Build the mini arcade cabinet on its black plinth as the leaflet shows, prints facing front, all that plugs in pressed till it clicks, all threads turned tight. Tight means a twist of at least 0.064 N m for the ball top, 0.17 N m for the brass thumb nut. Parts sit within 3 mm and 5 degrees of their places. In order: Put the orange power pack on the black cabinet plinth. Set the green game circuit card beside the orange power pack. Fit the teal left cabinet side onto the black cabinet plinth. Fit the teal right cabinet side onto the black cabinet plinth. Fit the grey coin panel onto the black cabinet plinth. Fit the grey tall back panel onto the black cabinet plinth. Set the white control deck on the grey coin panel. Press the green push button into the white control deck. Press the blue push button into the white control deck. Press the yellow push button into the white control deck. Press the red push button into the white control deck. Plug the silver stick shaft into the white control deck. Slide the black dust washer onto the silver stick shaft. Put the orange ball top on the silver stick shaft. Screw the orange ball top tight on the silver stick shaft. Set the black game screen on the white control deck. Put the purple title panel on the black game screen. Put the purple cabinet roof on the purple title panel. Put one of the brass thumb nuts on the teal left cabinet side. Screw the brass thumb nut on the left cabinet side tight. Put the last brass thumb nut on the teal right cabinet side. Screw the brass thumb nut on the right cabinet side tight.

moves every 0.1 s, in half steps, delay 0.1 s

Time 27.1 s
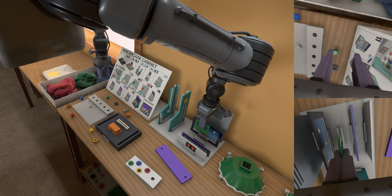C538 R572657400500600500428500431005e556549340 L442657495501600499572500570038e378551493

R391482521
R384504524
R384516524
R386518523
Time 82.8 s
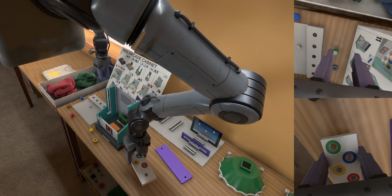C538 R498675364500600500589500546058e550562324 L442657495501600500572500570038e378551492

R475454506497576499500
R468462510498576501500
R463468509498574501500e487522519
R459476509498574501500e483526526
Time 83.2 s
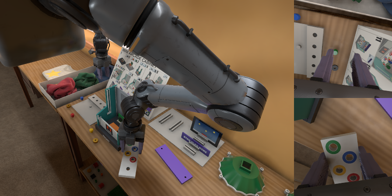C538 R493663365500600499600500490058e548564321 L442657495501600500572500570038e378551492

R454484512498576501500
R454488514498576501500
R455490518498574501500e479526540
R457490524499576503500e492504568
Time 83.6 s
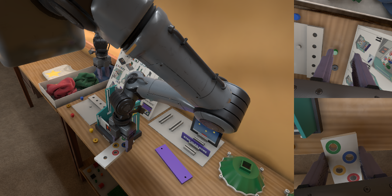C538 R482658368498600498573500432058e543571327 L442657495501600500572500570038e378551493

R463488530498576501500e500488588
R470486537498574501500e503478596
R473488542501574502500e501468598
R483488547501576502500e497472576
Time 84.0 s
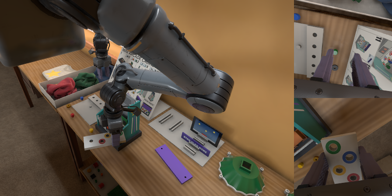C538 R474655374497600499525500403058e542570344 L442657495501600500572500570038e378551492

R489486554499576503500e494476561
R493488559499574503500e492478555
R499490563501574502500e492478549
R502496566501568502500e487490533
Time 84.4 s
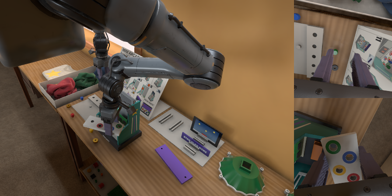C538 R471653386496600501467500405058e541564360 L442657495501600500572500570038e378551492

R503504564501560502500e483504520
R502520541500538500500
R503530516502518499500
R501520504
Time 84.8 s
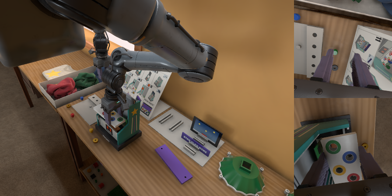C538 R472654399497600503431499428058e537564365 L442657495501600500572500570038e378551493

hold
hold
hold
hold
